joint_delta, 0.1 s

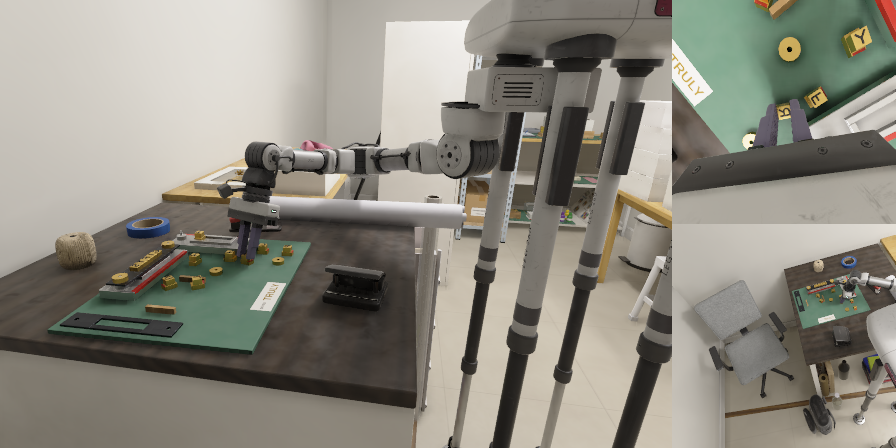R joints 52 77 -84 113 -98 81 -7, 728 100 36, 14 30 -94, 91 -41 1, 17. Torso joints 617. Base. Camera 436 917 404, 10 -94 -33, -99 -11 1

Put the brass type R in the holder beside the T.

R499504505501505503501483 B500500500
